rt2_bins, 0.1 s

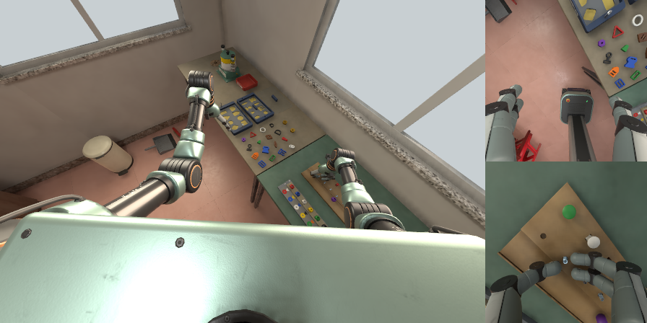R 481 -406 13, 0 0 -100, -5 -100 0, 12, tips 0 -15 129, 12 14 131, -12 14 130. L 598 165 262, 0 0 -100, 0 -100 0, 126, tips 0 75 145, 12 -74 147, -12 -74 147. Base. Camera 119 2 852, 47 2 -88, 5 -100 0

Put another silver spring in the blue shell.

0 128 128 128 128 128 128 232 128 128 128 128 128 128 128 128 128 128 128 128 128 128 128 0 128 128 128 128 128 128 128 128 128 128 128 128
